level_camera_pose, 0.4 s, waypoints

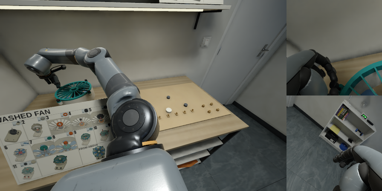R 439 280 -252, 0 100 0, 97 0 25, 96, tips 17 -13 122, 29 106 123, 6 107 125, -18 107 121. L -573 363 541, -5 100 7, 72 8 -68, 4, tips 17 -31 107, 25 -57 109, 6 -45 63, -14 -42 56. Base. Head 76 40. Camera 547, 0 64 77, 100 0 0
R610570187500600500597500525096t500500500i500500500m500500500r500500500 L357591385495600507572508432004t500500500i500500500m500500500r500500500 B500500500 E500500

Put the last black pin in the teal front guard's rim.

L357591385495600507572508432000t502495499i499507496
